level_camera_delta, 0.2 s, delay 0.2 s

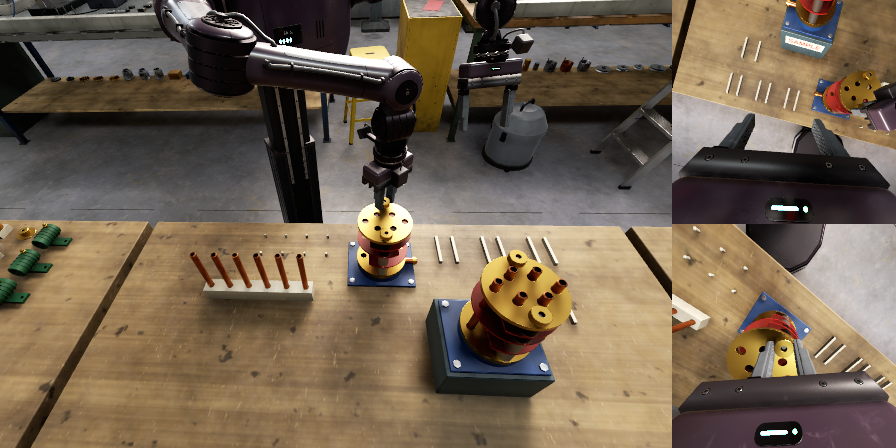R 94 542 554, 0 100 0, 77 0 63, 27. L 306 388 629, 5 92 -39, -99 0 -12, 82. Base. Camera 736, -3 75 67, 100 4 0

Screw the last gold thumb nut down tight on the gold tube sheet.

R500500501500500500513 L500500500500500500500 B500500500
